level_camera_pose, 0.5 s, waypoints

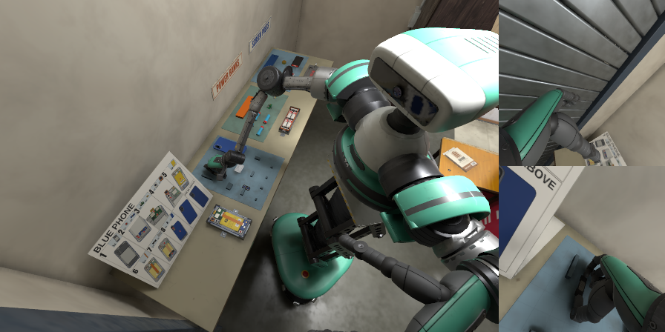R -180 1003 616, -4 100 1, -89 -4 45, 24, tips 17 20 106, 16 74 108, 6 44 67, -10 40 59, -21 40 53. L 94 314 37, -81 40 42, 47 3 88, 96, tips 15 12 123, 21 -106 124, 4 -106 125, -13 -107 122, -28 -104 102. Base. Camera 1000, -2 83 55, 100 2 0
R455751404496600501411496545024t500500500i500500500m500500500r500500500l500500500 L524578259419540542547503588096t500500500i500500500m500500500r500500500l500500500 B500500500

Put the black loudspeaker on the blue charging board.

R456747402492600501409492541009t500503499i500497499m500501498r500501499l500501499 L523578259
